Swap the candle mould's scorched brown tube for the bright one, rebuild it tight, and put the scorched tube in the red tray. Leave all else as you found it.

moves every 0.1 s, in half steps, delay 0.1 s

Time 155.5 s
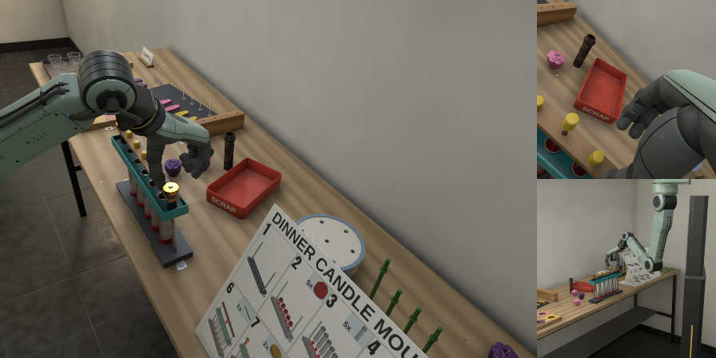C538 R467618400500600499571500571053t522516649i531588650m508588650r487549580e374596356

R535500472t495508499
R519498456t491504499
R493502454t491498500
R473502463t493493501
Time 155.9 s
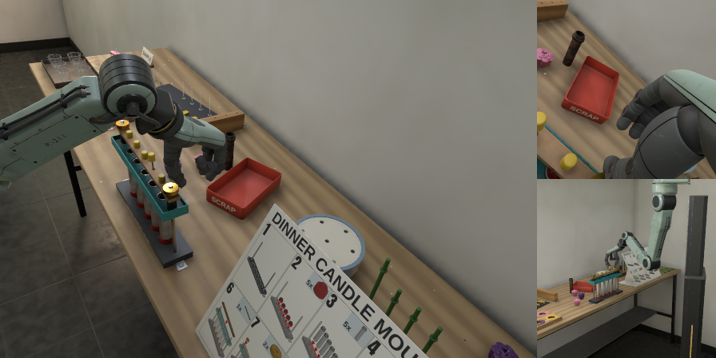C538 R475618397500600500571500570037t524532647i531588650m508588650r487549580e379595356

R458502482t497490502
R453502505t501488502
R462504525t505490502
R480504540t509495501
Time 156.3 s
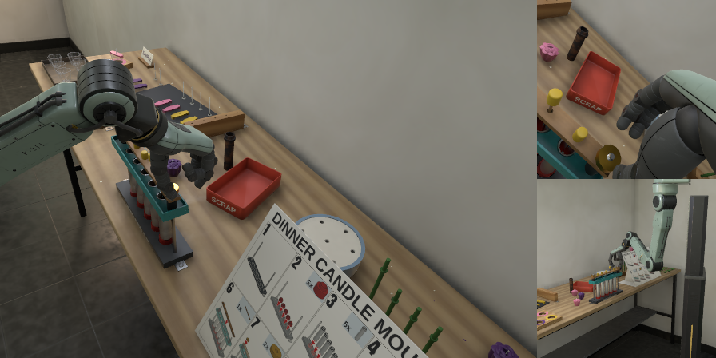C538 R468618392501600500571500570045t511524648i531588650m508588650r487549580e372596354

R506502542t509501501
R526500535t507505500
R539500515t502507500
R544500492t499508499
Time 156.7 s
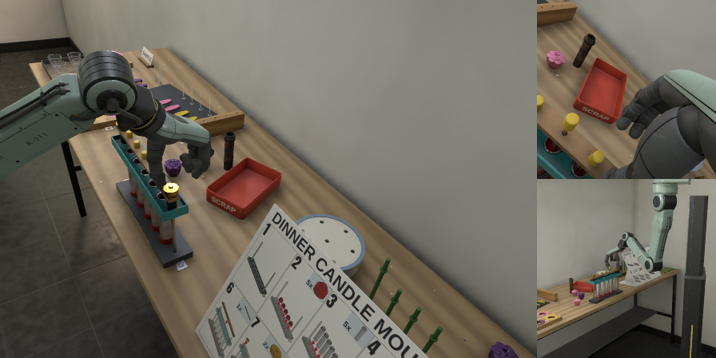C538 R468619400500600499571500571053t523516649i531588650m508588650r487549580e374596356

R532500470t495506499
R517500456t491503499
R493502454t490498500
R472502461t491493501
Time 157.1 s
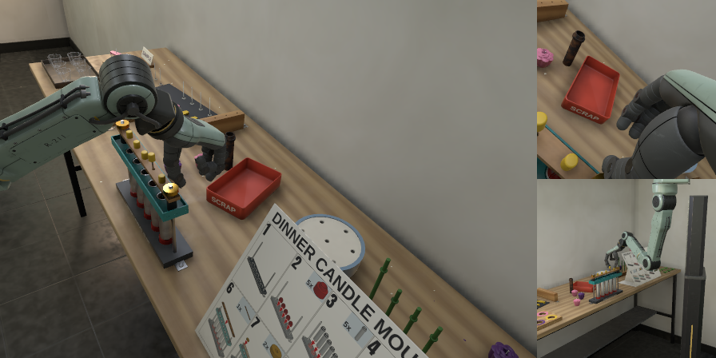C538 R474618397500600500571500570037t525532647i531588650m508588650r487549580e379595356

R458502480t495488502
R451504499t500486502
R457504497t505489502
R472504490t507495501
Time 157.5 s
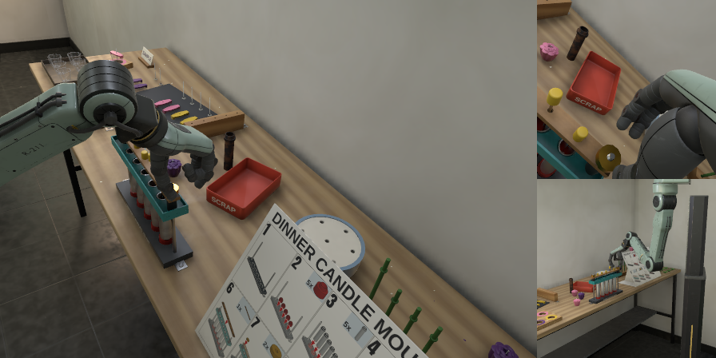C538 R468619392501600500571500570045t511524648i531588650m508588650r487549580e372596354

R488502489t504501500
Rt502504500
hold
hold
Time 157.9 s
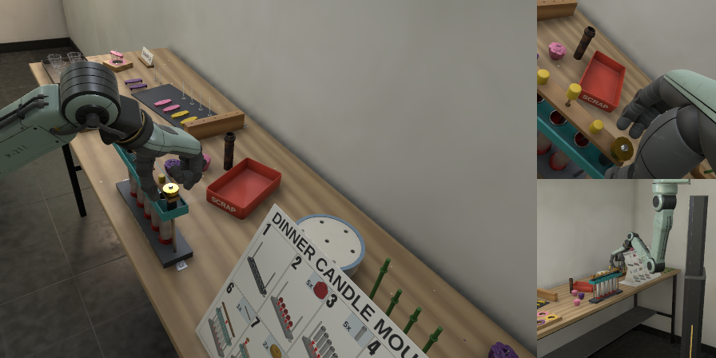C538 R464619390500600500571500571048t519521649i531588650m508588650r487549580e369597353

R501500529t501501500
R507500554
R520500553
R532500534
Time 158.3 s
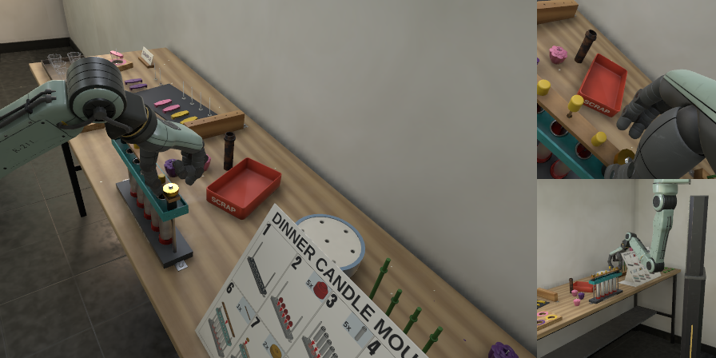C538 R465619396500600500571500571046t520523649i531588650m508588650r487549580e370597355

R540498512t498504499
R544500492t497505499
R535500472t493504499
R519500456t491501500
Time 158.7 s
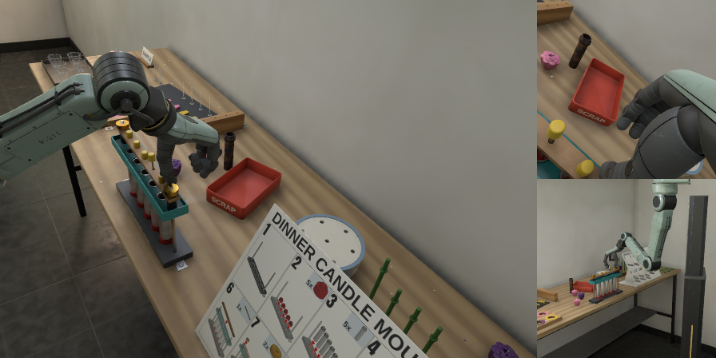C538 R472619400500600500571500570043t526526648i531588650m508588650r487549580e377595357

R493502454t492496500
R470502461t494493501
R458502482t498491501
R454502501t501491501
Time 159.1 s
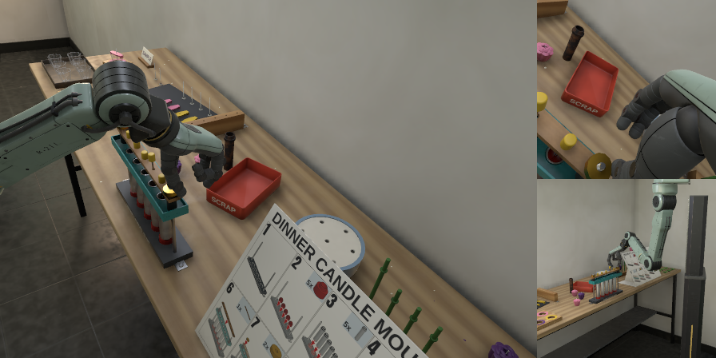C538 R472619392500600500571500570039t515530647i531588650m508588650r487549580e376596355

R461502498t505493501
R473504490t507497501
R488502489t504501501
Rt502503500
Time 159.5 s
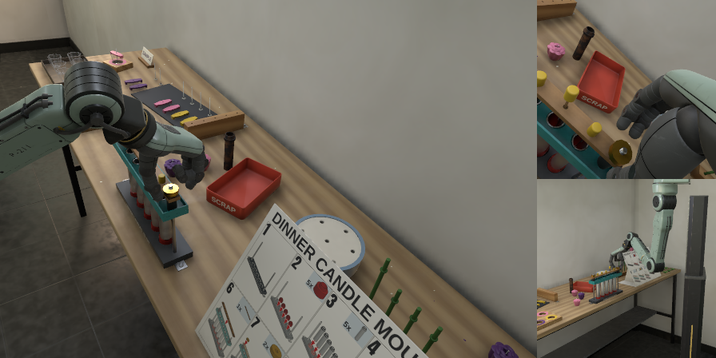C538 R464619391501600500571500570048t517521649i531588650m508588650r487549580e369597353

R499500498
hold
hold
hold
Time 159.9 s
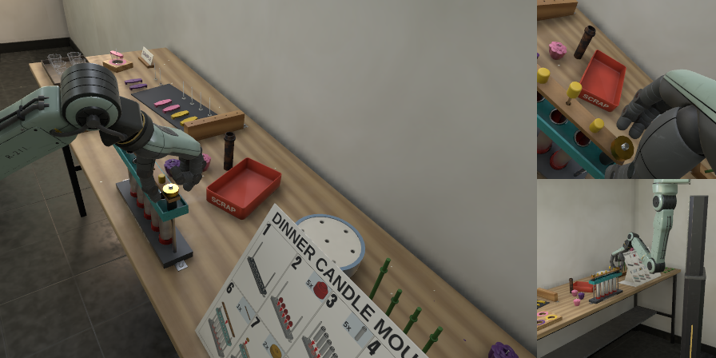C538 R464620390500600500571500571046t519523649i531588650m508588650r487549580e368597353

R502500499500484500500t501504500i500496500m500496500
R502502499500466500500t501505500i500494500m500495500
R502502499500444500500t500505500m500495500
R502500499501426502500t500501500i500499500m500499500
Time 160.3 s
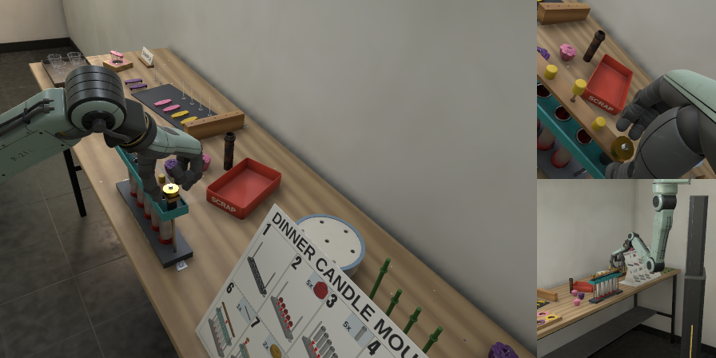C538 R464620390500600500561500579039t519527649i531584650m508585650r487549580e371597353

R502498499501442502500t500508499i499496499m500496499r500500499
R502498499500474500500t500501500i500499500m500499500r500499500
Rt500503499i500497499m500498499r500499500
Rt500499500i501500500m500500501r500500501
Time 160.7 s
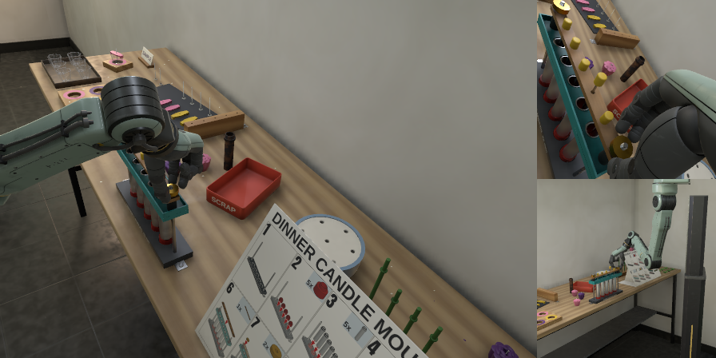C538 R465620390500600500526500596031t520532648i531582650m508581650r487548579e381594353

Rt500503500i500499500m500497500
Ri500499500m500496500
Rt500504500i500499500m500495500
Rt500498500m500495500
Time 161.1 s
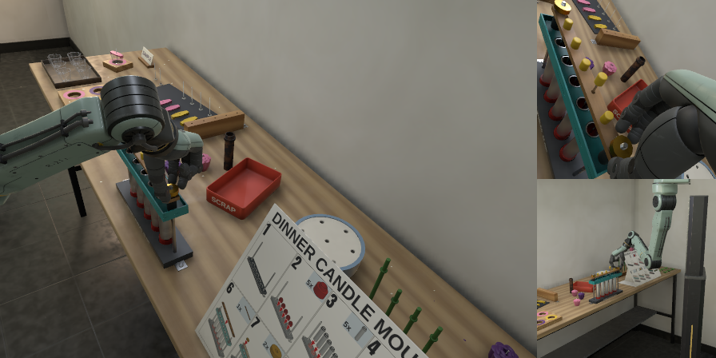C538 R464620390501600500526500596029t519532649i531583650m508579650r487548580e382594353

Rt500498500m500495500
Rm500495500
Rt501507499i500496499m500497499r500500499
Rt502518496i499491498m499493497r500500497
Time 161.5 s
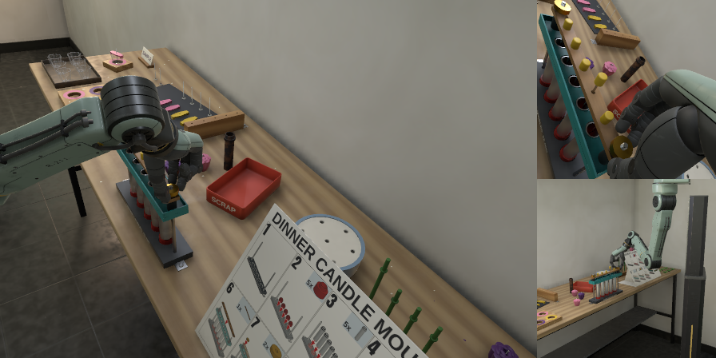C538 R464620390500600500526500596028t519531649i531583650m508574650r487548580e382594353

Rt502527492i498486496m499489494r500500496
Rt502527491i498485496m499488494r500500496
R496500501500522500500i499483495m500488494r500500496
R496500501500556500500i499484496r500500497
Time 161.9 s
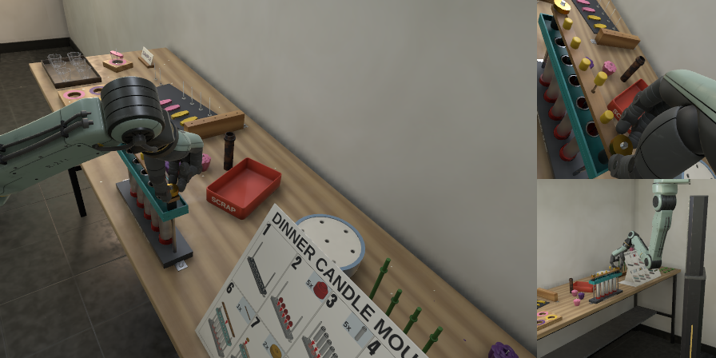C538 R465620390500600500527500596022t520536648i530582650m508572649r487548576e381594353

R497500503500574500500r500500497
R497498503500576500500t501525492i499490497m499487495r500501497
R497498503500572500500
R499500504500570500500i499492498m499486494r500501497
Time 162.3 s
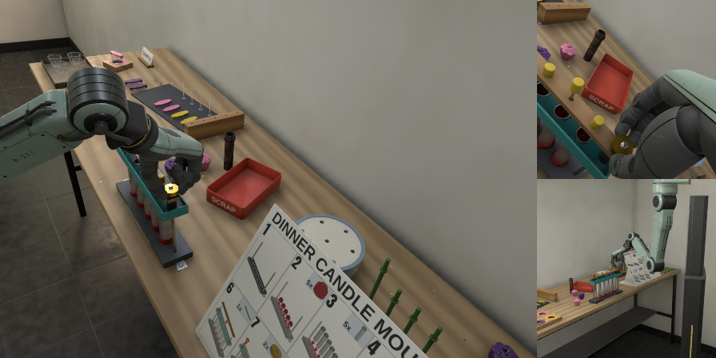C538 R464620390500600500569500572019t519536648i530576649m508573649r487549572e369597353

R499500504499568498500
R499500504499568498500
R501500502499566498500r500502498
R501500502499548498500t506525492i499494498m499483492
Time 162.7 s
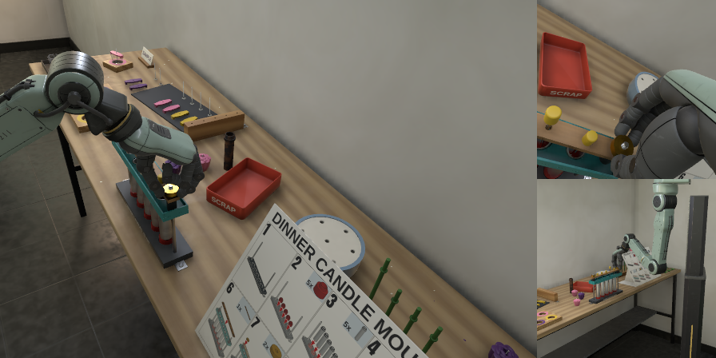C538 R464620390500600500596500528020t516536648i530575649m508575650r487550569e362598354

hold
hold
Rt508525492m498480491
R502500499501502502500
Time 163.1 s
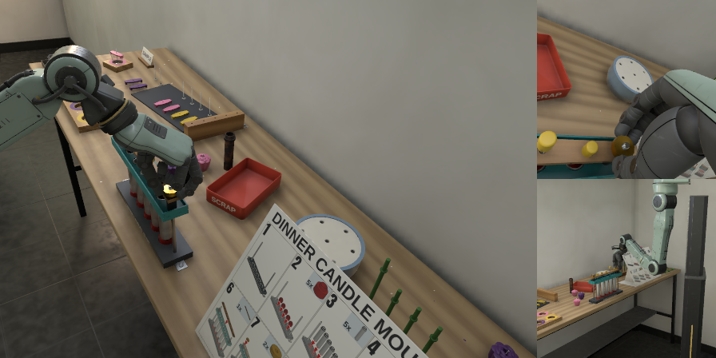C538 R464620390501600500600499507021t515536648i530575649m509577651r487552567e361598355

R502500499501522502500
R500500500499550503500t507523493m498482492
R501500502498542501500t503511497i500498499m499492496
Rt499500500i500499500m500502501
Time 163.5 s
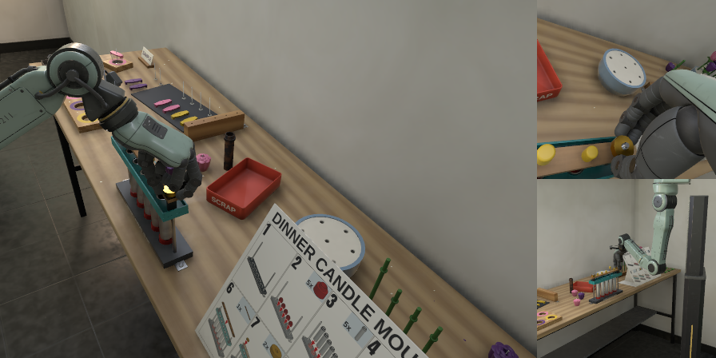C538 R464620390500600500599500489020t517536648i530576649m509575651r487552567e362598356

R501498502500500500500t498499500i499500500m501503501
Ri500501500m501503501
Rt499500500m500502500
Rt499499500i500502500m500503500
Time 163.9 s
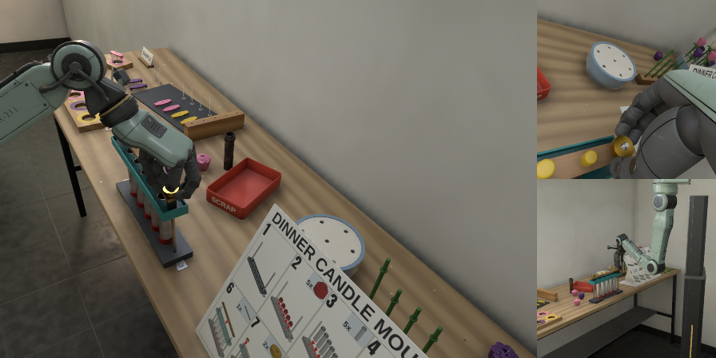C538 R464620390500600500599500483024t517534648i530577649m510577651r487552567e363598357

Rt499496500i500503500m500504500
Rt500496499
Rt501498499m500503499r500499503
R500500500500480500500t502500500m499501499r500497507
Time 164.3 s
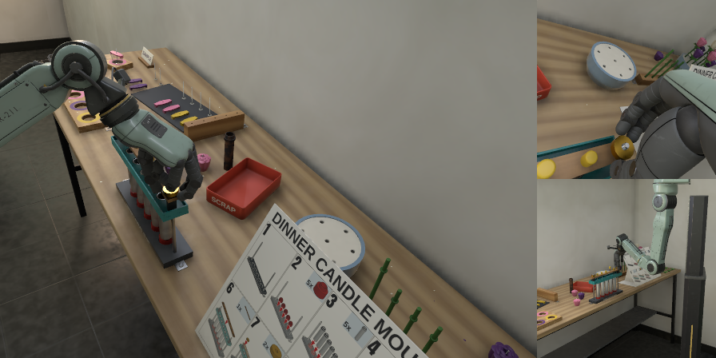C538 R464620390500600500599500483032t516530648i530580649m510582651r487552567e363598357

R500500500500450500500t503500501i501501501r500497508
R499500498500434500500r500498507
R499500498500432500500r500500505
R500500500500432500500
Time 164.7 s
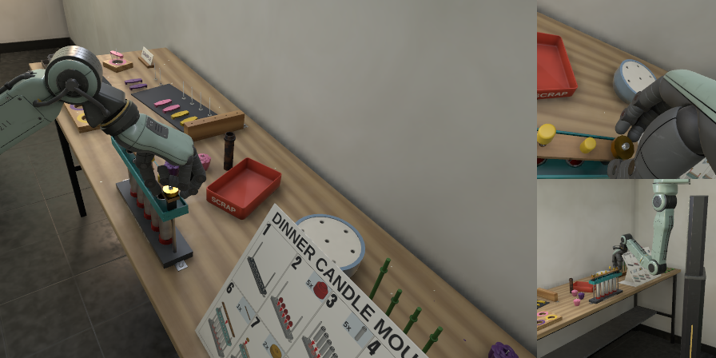C538 R464620390500600499598500521033t519530649i531581650m509583650r487548577e361598355

R501500502500432500500r500500502
R502500499501432502500
R502500499503430501500m499499500
R500500500503428501500
